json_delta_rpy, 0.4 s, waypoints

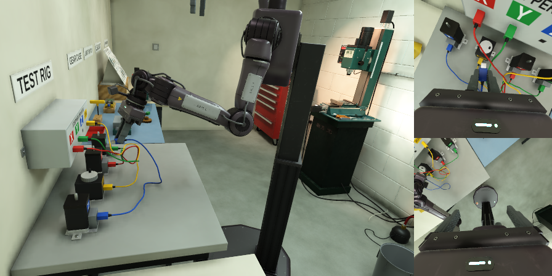R 375 23 644, 0 0 -100, 0 -100 0, 110. L 472 469 208, 27 32 -91, 76 -65 0, 18. Base. Camera -16 1173 559, 23 -90 -37, -95 -28 8

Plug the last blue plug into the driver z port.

{"right": {"position": {"x": 0.4, "y": 0.0, "z": -0.1}, "rotation": {"roll": 0.0, "pitch": 0.1, "yaw": 0.0}}, "left": {"position": {"x": 84.1, "y": -52.1, "z": 15.4}, "rotation": {"roll": 0.1, "pitch": -0.2, "yaw": -17.8}, "grip": 0.00}, "base": {"forward": -0.2, "left": -0.1, "turn_left": 0.0}}
